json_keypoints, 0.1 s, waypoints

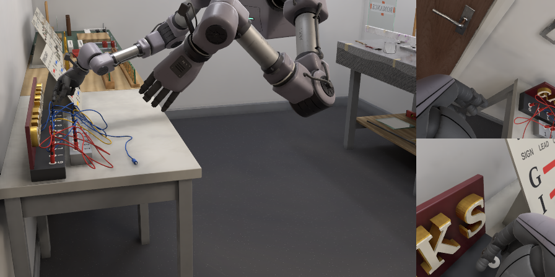R 445 -657 103, 53 19 -83, 6 -98 -19, 10, tips 15 29 124, 22 65 125, 5 43 74, -11 40 65, -27 37 60. L 498 250 369, -33 -83 -46, -84 3 55, 96, tips 15 12 123, 26 -105 124, 5 -106 125, -16 -106 122, -40 -102 103. Base. Camera 1106 1292 648, -54 -77 -34, -82 58 0
{"right": {"points": [381.2, -679.4, 202.0, 443.9, -641.7, 105.7, 445.8, -671.5, 100.0], "thumb": [15.2, 28.6, 124.2], "index": [22.0, 64.6, 125.4], "middle": [5.0, 43.4, 73.9], "ring": [-11.3, 39.6, 65.5], "little": [-27.0, 37.4, 59.6]}, "left": {"points": [536.8, 349.4, 424.1, 449.2, 251.6, 400.9, 546.1, 248.7, 337.3], "thumb": [15.1, 12.0, 123.1], "index": [25.9, -105.4, 124.4], "middle": [5.0, -106.2, 125.3], "ring": [-16.1, -106.3, 121.7], "little": [-39.7, -102.1, 103.2]}, "base": [0.0, 0.0, 0.000]}

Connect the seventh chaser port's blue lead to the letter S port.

{"right": {"points": [423.1, -668.2, 248.6, 436.5, -616.7, 139.9, 448.5, -644.7, 132.6], "thumb": [15.2, 28.8, 124.5], "index": [22.2, 64.4, 125.5], "middle": [5.0, 43.4, 74.1], "ring": [-11.5, 39.6, 65.4], "little": [-27.3, 37.6, 59.1]}, "left": {"points": [536.3, 349.1, 424.5, 449.0, 251.3, 400.5, 546.2, 248.8, 337.3]}, "base": [0.0, -0.1, 0.000]}
